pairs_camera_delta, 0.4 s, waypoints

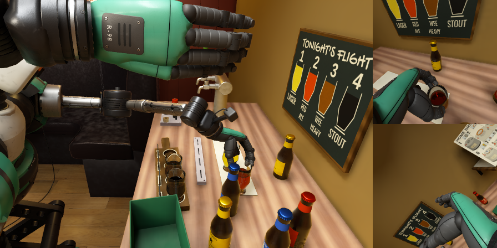R 19 -130 301, 56 -33 76, 82 33 -46, 96, tips 15 -12 123, 21 106 124, 4 106 125, -13 107 122, -28 104 102. L 162 122 682, 28 95 10, -74 28 -61, 49, tips 15 -14 124, 23 -79 125, 6 -79 125, -9 -40 66, -22 -39 59. Base. Camera 509, 3 -89 -46

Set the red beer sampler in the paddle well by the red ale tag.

R: position x=+0 y=+0 z=+0 | L: position x=+0 y=+3 z=+2 rotation rx=+0.0 ry=+0.0 rz=-0.1 grip=-20 thumb thumb_x=+0 thumb_y=-1 thumb_z=+0 index index_x=+1 index_y=+3 index_z=+0 middle middle_x=+0 middle_y=+5 middle_z=+0 ring ring_x=+0 ring_y=+0 ring_z=+0 little little_x=+0 little_y=+0 little_z=+0 | base forward=+0 left=+0 turn_left=+0.0
